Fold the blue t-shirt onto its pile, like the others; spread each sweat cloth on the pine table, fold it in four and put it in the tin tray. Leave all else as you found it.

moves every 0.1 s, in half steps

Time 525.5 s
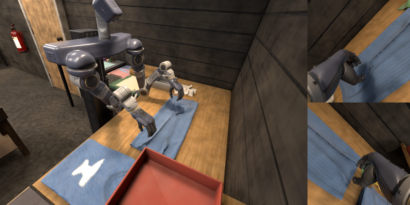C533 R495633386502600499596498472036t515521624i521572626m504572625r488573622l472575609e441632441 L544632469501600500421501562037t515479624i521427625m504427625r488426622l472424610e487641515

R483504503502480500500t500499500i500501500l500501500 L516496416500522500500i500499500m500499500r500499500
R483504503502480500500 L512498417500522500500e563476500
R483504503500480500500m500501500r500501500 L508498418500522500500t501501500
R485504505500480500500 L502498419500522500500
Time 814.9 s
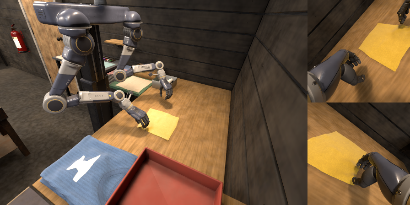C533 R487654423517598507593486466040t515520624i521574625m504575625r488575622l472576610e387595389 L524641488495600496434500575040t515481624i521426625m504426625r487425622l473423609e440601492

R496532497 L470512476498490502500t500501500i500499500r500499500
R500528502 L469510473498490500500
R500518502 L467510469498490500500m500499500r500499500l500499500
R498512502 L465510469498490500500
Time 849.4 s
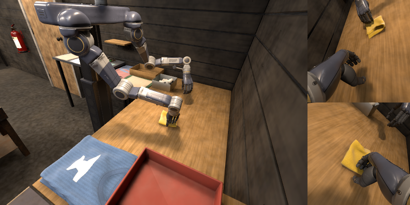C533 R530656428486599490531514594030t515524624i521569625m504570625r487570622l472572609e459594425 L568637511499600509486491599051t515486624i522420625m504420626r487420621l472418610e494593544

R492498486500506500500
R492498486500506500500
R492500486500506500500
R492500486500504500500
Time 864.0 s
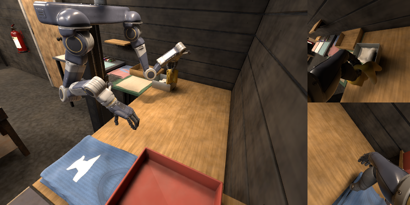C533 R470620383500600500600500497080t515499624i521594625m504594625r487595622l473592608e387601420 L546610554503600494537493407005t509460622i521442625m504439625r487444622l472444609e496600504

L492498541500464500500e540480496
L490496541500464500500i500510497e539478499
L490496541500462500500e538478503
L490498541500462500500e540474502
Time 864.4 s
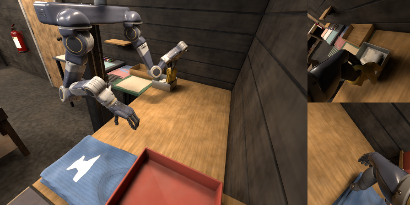C533 R470620383500600500600500497080t515499624i521594625m504594625r487595622l473592608e387601420 L544610563504600495561493421004t509460622i522443625m504439625r487444622l472444609e504596504

L488498540500464500500t507484495m501507498r500502499l500501500e546468495
L488498538500466500500e546464495
L489498535502466500500t508484494e543464500
L490498531502470500500t508483494i498510496m500508497r500503499l501501500e538466503
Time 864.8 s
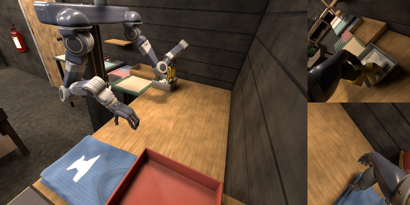C533 R470620383500600500600500497080t515499624i521594625m504594625r487595622l473592608e387601420 L543610571505600496578493438004t509460623i522443625m504439626r487445622l472444609e514588504

L491498527500476500500e534468503
L492498521500480500500e528472501
L493498515500486500500e520478502
L494498509500492498500e512486502
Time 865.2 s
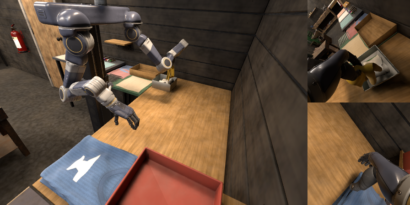C533 R470620384500600500600500497080t515499624i521594625m504594625r487595622l473592608e387602420 L541610577506600497588493454004t509460623i521443625m504439626r487446622l473445609e520582504

hold
L498496500502498500500
hold
L498498500500500500500
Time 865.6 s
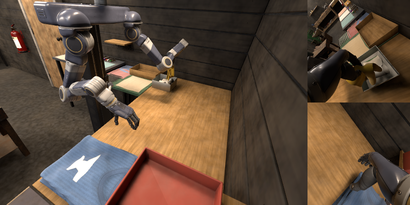C533 R470620384500600500600500497080t515499624i521594625m504594625r487595622l473592608e387601420 L541609577506600497589493455004t509460623i521443625m504439626r487446622l473445609e521581504

hold
hold
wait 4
L502502500498500498500
L506504503497500495500e509488496
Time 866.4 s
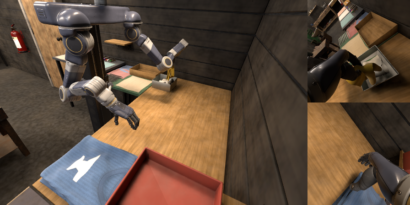C533 R470620384500600500600500497080t515499624i521594625m504594625r487595622l473592608e387601420 L542610577507600496589492455004t509460623i521443625m504439626r487446622l473445609e521581505

L509508506497500493500e513482494
L513512507496500491500e513484498
L511516506496500489500e508492502
L505520507496498489500
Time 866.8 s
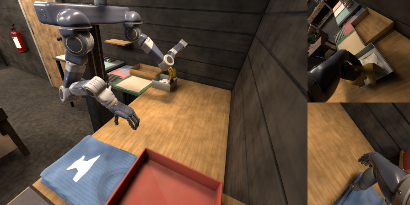C533 R470620384500600500600500497080t515499624i521594625m504594625r487595622l473592608e387601420 L545613579514599493588484455004t509460623i521443625m504440626r487446622l473445609e523578504

L499522506494498489500
L495522507494500489500
L488520508496500489500
L482518509496500491500
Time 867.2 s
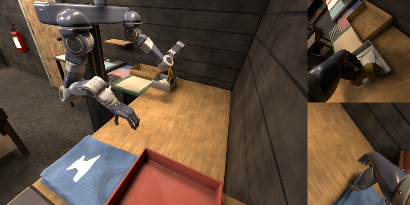C533 R470620384500600500600500497080t515499624i521594625m504594625r487595622l473592608e387602420 L545618580521597490587476457004t509461623i521443625m504440626r487446622l473445609e523579505

L475516511495500493500
L469516514497500493500
L467516514499500496500
L469514512499500496500
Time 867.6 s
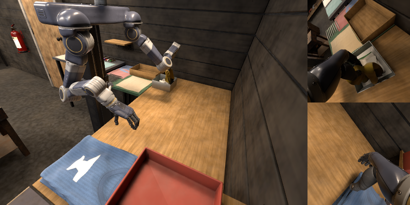C533 R470620384500600500600500497080t515499624i521594625m504594625r487595622l473592608e387602420 L539622583526596487586471457004t509461623i521444625m504440625r487446622l473445609e521582506

L471518513
L473520513
L473520511498500498500
L476522510
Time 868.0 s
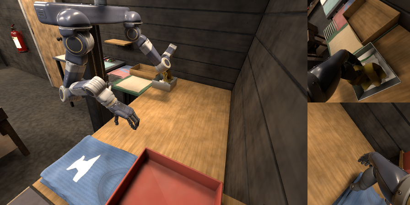C533 R470620384500600500600500497080t515499624i521594625m504594625r487595622l473592608e387602420 L533626586527595486585469457004t509461623i521444625m504440625r487446622l473445609e518585507

L478524510500500500500
L478526510
L480526508502498502500
L482528507
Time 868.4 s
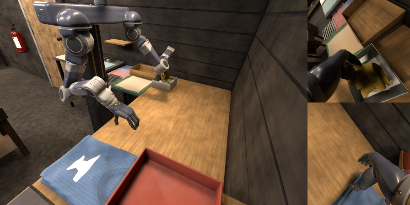C533 R470620384500600500600500497080t515499624i521594625m504594625r487595622l473592608e387602420 L529633588527596487586470457004t509461623i521444625m504440625r487446622l473445609e516587508

L487530506502500502500
L489528504503500505500
L491528502503500505500
L493526503503500505500
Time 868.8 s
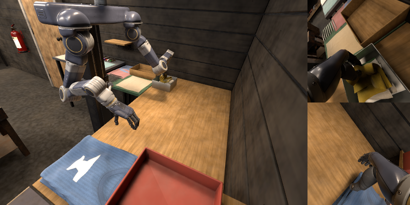C533 R470620384500600500600500497080t515499624i521594625m504594625r487595622l473592608e387602420 L527640589524596489586474457004t509461623i521444625m504440625r487446622l473445609e513590508

L494520501501500504500
L496512501502500502500
L498506500
hold
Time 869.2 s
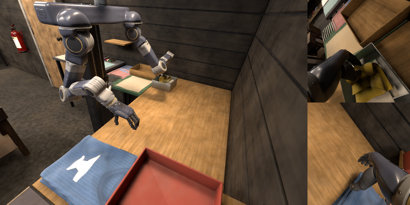C533 R470620384500600500600500497080t515499624i521594625m504594625r487595622l473592608e387602420 L526643589522597489587476456004t509461623i521443625m504440626r487446622l473445609e512591508

hold
hold
L498500500503500505500t508485495i500508497m500506498r501501500
L498504502506500511500t507493498i500503499m500503499r500497500l499496500
L498504502506500513500t506507501i500494500m500497499r500491500l500491500
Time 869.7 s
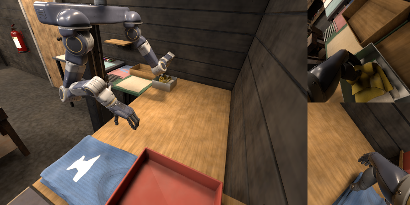C533 R470620384500600500600500497080t515499624i521594625m504594625r487595622l473592608e387602420 L526643589518598492587480456004t509461623i522443625m504440626r487445622l473444609e511591508

L496502501507500516500i499496500m500499499r500493500l499492500
L496500499509500516500t506514501i499489500m500492499r501488499l500492500
L496498499507500516500t503509500i500494500m500497500r500496500l500495500
L496496501507500516500t501511500i500491500m500492500r500491500l500490500
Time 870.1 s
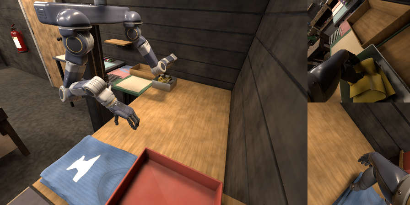C533 R470620384500600500600500497080t515499624i521594625m504594625r487595622l473592608e387602420 L525644590507600497589492455022t515471624i521435625m504434625r488434621l472435609e511591508

L496494501509500516500t500503500i500497500m500497500r500497500l500494500
L496492499508500514500t499505500i500494500m500493500r500493500l500492500
L496486499506500511500
L496480501504500509500t499505500i500495500m500495500r500495500l500494500
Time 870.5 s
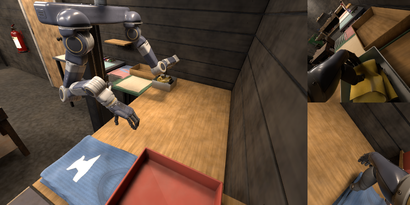C533 R470620384500600500600500497080t515499624i521594625m504594625r487595622l473592608e387602420 L524642590496600502589505455035t515478624i521428625m504428625r487428622l472426609e511592508

L496474501503500505500m500497500r500496500
L494468501502504502500t500504500i500497500m500497500r500497500l500497500
L494460499500512500500t500503500i500497500m500497500r500497500l500497500
L495452495498520498500
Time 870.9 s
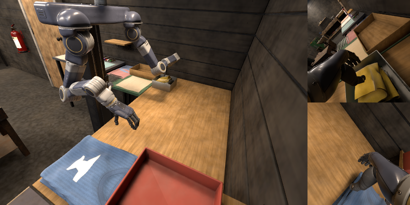C533 R470620384500600500600500497080t515499624i521594625m504594625r487595622l473592608e387602420 L524635590493600504587509451045t515483624i521423625m504423625r487423622l472420609e510592507

L498450491498526498500t500502500i500498500m500498500r500497500l500498500
L498454487496528497500r500498500
L499460485496530497500t500502500i500498500m500498500r500498500l500498500
L499470485497530495500
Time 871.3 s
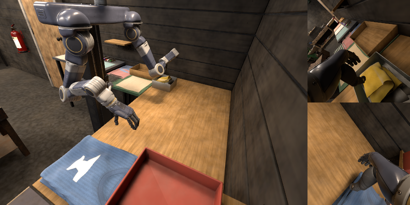C533 R470620383500600500600500497080t515499624i521594625m504594625r487595622l473592608e387602420 L524626588495600504577506436049t515485624i521421625m504421625r487420622l472419609e506594503

L501478486497526495500
L500488492498514498500
L498496498500504500500
hold
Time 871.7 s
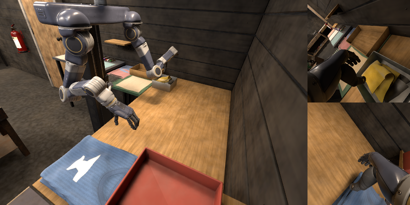C533 R470620383500600500600500497080t515499624i521594625m504594625r487595622l473592608e387602420 L524622586498600503566504425051t515486624i521420625m503420625r487419622l472417609e503596501

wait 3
L498500502
hold
L498500502
hold
hold
L503506496497496493500
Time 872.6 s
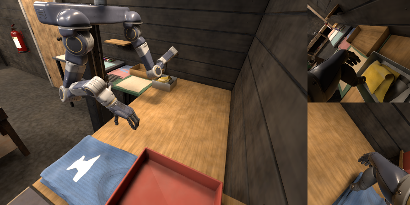C533 R470620383500600500600500497080t515499624i521594625m504594625r487595622l473592608e387602420 L524622586498600503566504425051t515486624i521420625m503420625r487419622l472417609e503596501

L511514494494490489500
L518520491491484484500
L520522490489480482500
L521524488490480480500
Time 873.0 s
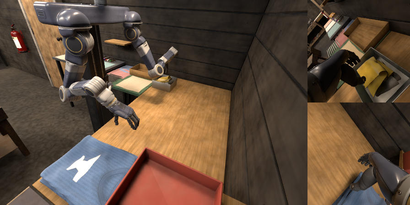C533 R470620383500600500600500497080t515499624i521594625m504594625r487595622l473592608e387602420 L528626584507600498573493432051t515486624i521420625m503420625r487419622l472417609e506594501

L521524488490482480500
L518520491491484482500
L513518494492486486500
L505526495
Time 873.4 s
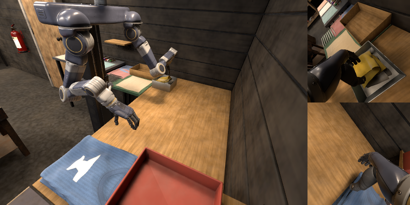C533 R470620383500600500600500497080t515499624i521594625m504594625r487595622l473592608e387602420 L533631582522597493579478443051t515486624i521420625m503420625r487419622l472417609e509592501

L500536498498498498500
L498538500
L498532502
L498524500
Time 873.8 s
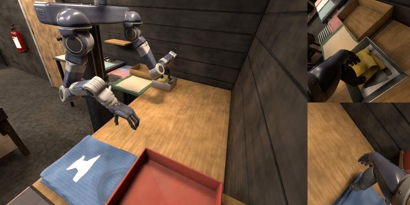C533 R470620384500600500600500497080t515499624i521594625m504594625r487595622l473592608e387602420 L534639581524597492580476445051t515486624i521420625m503420625r487419622l472417609e507593501

L498518500
L500508498
L503500496
L507498495
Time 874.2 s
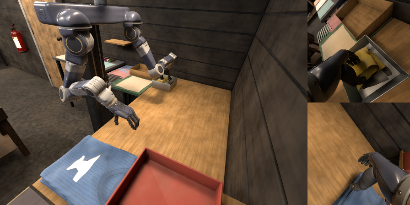C533 R470620384500600500600500497080t515499624i521594625m504594625r487595622l473592608e387602420 L534642581524597492580476445051t515486624i521420625m503420625r487419622l472417609e506594501

L509498494
L511498494
L511498494
L509498494
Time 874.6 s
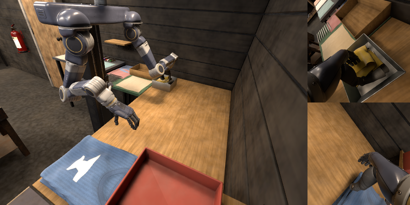C533 R470620383500600500600500497080t515499624i521594625m504594625r487595622l473592608e387602420 L537642580524597492580476445051t515486624i521420625m503420625r487419622l472417609e507593501

L509498494
L507498495
L503500496
L500500498
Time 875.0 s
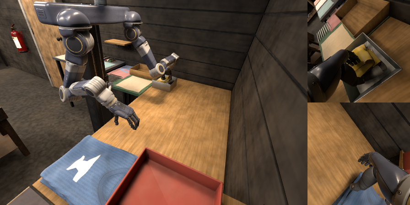C533 R470620383500600500600500497080t515499624i521594625m504594625r487595622l473592608e387602420 L539642579524597492580476445051t515486624i521420625m503420625r487419622l472417609e508593500

hold
hold
L491500504495500493500t500498500i500503500m501503500r500503500l501503500
L484504509492500486500t501495500i500502500m501501500r500506500l501506500
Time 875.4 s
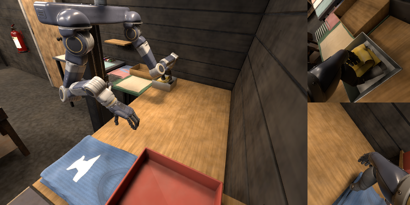C533 R470620383500600500600500497080t515499624i521594625m504594625r487595622l473592608e387602420 L538642579527596490579472446049t515485624i521421625m504421625r487421622l472419609e508593501

L484508509492500488500t500496500i500503500m500503500r500503500l500502500e502500502
L489510506496500491500t500495500i500502500m500501500r500505500l500505500
L495508503t501489499i500506500m500503500
L498506500498500500500t500498500i500501500m500501500
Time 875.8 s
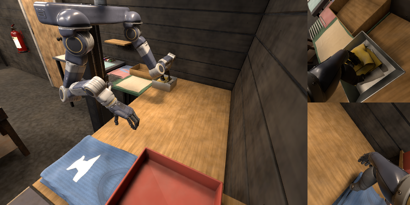C533 R470620383500600500600500497080t515499624i521594625m504594625r487595622l473592608e387602420 L537644580532594487577466446036t516477624i521426625m504424625r487427622l473425609e507593501

L502504498t500493499i500505500m500503500r500503500l500504500
L505500497t500491498i500506499m500504499r500504500l500504500
L507498495t500494499i500505499m500503500
L509498494t500499500m500503500r500504500l500503500
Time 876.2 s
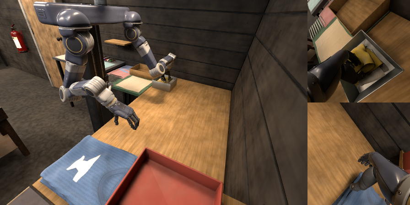C533 R470620384500600500600500497080t515499624i521594625m504594625r487595622l473592608e387602420 L538644579532594486577466447026t516470623i521431624m504428625r487430622l473429609e508593501

L511498494t500503501r500503500l500503500
L509498494t500503501i500500501
L507498495t500503501r500502500l500502500
L507498495
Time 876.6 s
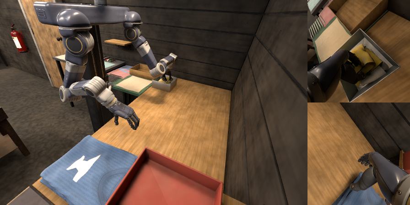C533 R470620383500600500600500497080t515499624i521594625m504594625r487595622l473592608e387602420 L541644578532594486577466447028t515473624i521431625m504429625r487433622l472432609e509592501

Lr500502500l500502500
Lm500501500
hold
hold
L498490500t500501500i500499500r500499500l500499500
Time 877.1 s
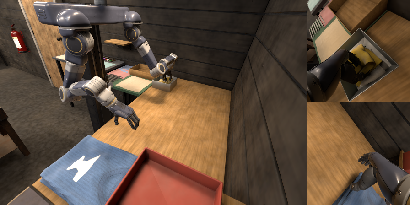C533 R470620383500600500600500497080t515499624i521594625m504594625r487595622l473592608e387602420 L541644578532594486577466447029t515474624i521431625m504430625r487435622l472433609e509592501

L498482500502500500500t500503500i500498500m500498500r500496500l500496500
L498470500503502507500t500509500i500492500m500493500r500489500l500488500
L498460502506506513500t500505500i500496500m500496500r500492500l500491500
L492450500509514518500t500510500i500491500m500492500r500489500l500488500
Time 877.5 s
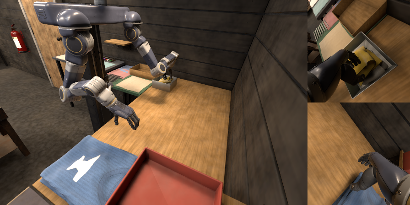C533 R470620383500600500600500497080t515499624i521594625m504594625r487595622l473592608e387602420 L541638578527596488578471444040t515480624i521425625m504425625r487426622l472424610e510591501

L486444499510520520500t500504500i500497500m500497500r500496500l500496500
L478444500512526521500t500508500i500493500m500493500r500492500l500493499
L469450500513528519500t500503500i500497500m500497500r500497500l500498499
L464460497511530516500t500507500i500494500m500493500r500493500l500494500
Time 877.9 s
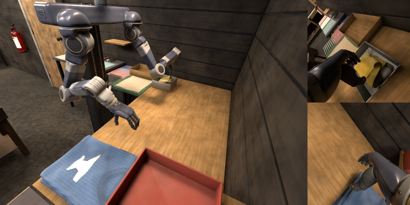C533 R470620383500600500600500497080t515499624i521594625m504594625r487595622l473592608e387602420 L536626578510599493569488429054t515488624i521419625m504419625r487418622l472416609e507593499

L466470495509528514500
L480484498506518509500
hold
Li500499500
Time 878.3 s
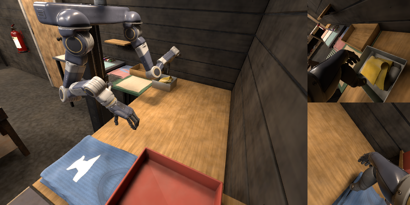C533 R470620383500600500600500497080t515499624i521594625m504594625r487595622l473592608e387602420 L531622578502600498559497419063t515492624i521415625m504414625r487414622l472412610e502596498

hold
hold
hold
L495496495500504500500l500499500
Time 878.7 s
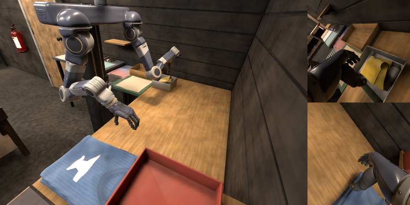C533 R470620383500600500600500497080t515499624i521594625m504594625r487595622l473592608e387602420 L531622578502600497559497419063t515493624i521414625m504414625r487414622l472412610e502596498

Rl500504498 L496494489500508500500t500501500i500499500m500499500r500499500l500498500
R496498499 L495494483500512500500
Rt500499500i500501500m500501500r500501500 L494494478500514500500t500502500i500498500m500498500r500498500l501499500
R496496501500502498500 L493492472500518500500l500498499
